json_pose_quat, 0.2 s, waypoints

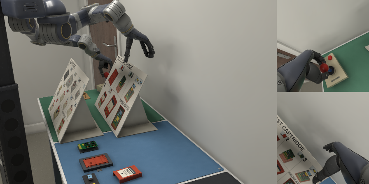R 392 -330 322, 0 0 -100, 100 0 0, 96, tips 15 -12 123, 21 106 124, 4 106 125, -13 107 122, -28 104 102. L 517 161 110, 0 1 -100, -100 6 0, 27, tips 16 -25 124, 24 -67 125, 6 -67 125, -10 -40 60, -21 -39 54. Base. Camera -440 -1483 666, 55 76 -34, 80 -59 -4
{"right": {"position": [0.392, -0.330, 0.322], "rotation": [0.001, -0.707, -0.707, 0.001], "gripper": 0.096, "thumb": [0.015, -0.012, 0.123], "index": [0.021, 0.106, 0.124], "middle": [0.004, 0.106, 0.125], "ring": [-0.013, 0.107, 0.122], "little": [-0.028, 0.104, 0.102]}, "left": {"position": [0.517, 0.161, 0.110], "rotation": [0.001, -0.687, 0.726, 0.004], "gripper": 0.027, "thumb": [0.016, -0.025, 0.124], "index": [0.024, -0.067, 0.125], "middle": [0.006, -0.067, 0.125], "ring": [-0.010, -0.040, 0.060], "little": [-0.021, -0.039, 0.054]}, "base": [0.000, 0.000, 0.000]}

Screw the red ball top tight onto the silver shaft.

{"right": {"position": [0.392, -0.331, 0.322]}, "left": {"position": [0.517, 0.162, 0.110], "rotation": [-0.002, -0.540, 0.842, 0.001], "gripper": 0.012, "thumb": [0.015, -0.041, 0.120], "index": [0.023, -0.059, 0.123], "middle": [0.006, -0.058, 0.122], "ring": [-0.010, -0.041, 0.057], "little": [-0.021, -0.040, 0.052]}, "base": [0.000, 0.000, 0.001]}
